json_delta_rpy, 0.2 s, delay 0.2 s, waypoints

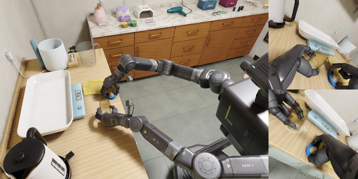R 607 -433 896, 0 0 -100, 100 0 0, 42, tips 15 22 124, 24 79 125, 6 78 125, -10 40 62, -21 40 56. L 666 -313 926, 10 -93 -36, -99 -11 0, 47, tips 15 -14 124, 24 -75 126, 6 -77 125, -10 -40 66, -22 -39 59. Camera 695 267 1618, -22 -68 -70, -95 31 0

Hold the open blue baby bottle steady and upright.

{"right": {"position": {"x": 1.0, "y": 1.3, "z": 43.0}, "rotation": {"roll": -0.2, "pitch": 0.3, "yaw": 0.0}, "grip": 0.29, "thumb": {"thumb_x": 3.7, "thumb_y": 36.3, "thumb_z": -12.7}, "index": {"index_x": -2.5, "index_y": -21.8, "index_z": -3.9}, "middle": {"middle_x": 0.4, "middle_y": -18.6, "middle_z": -4.9}, "ring": {"ring_x": 0.1, "ring_y": 0.9, "ring_z": -4.8}, "little": {"little_x": -0.2, "little_y": 1.3, "little_z": -4.1}}, "left": {"position": {"x": -0.3, "y": 1.0, "z": 0.0}, "rotation": {"roll": 0.2, "pitch": -0.4, "yaw": -0.1}, "grip": 0.31, "thumb": {"thumb_x": 5.2, "thumb_y": -48.9, "thumb_z": -18.3}, "index": {"index_x": -3.1, "index_y": 24.9, "index_z": -7.4}, "middle": {"middle_x": -1.5, "middle_y": 25.4, "middle_z": -9.4}, "ring": {"ring_x": 0.1, "ring_y": 0.0, "ring_z": -7.2}, "little": {"little_x": 0.8, "little_y": -1.2, "little_z": -5.9}}}
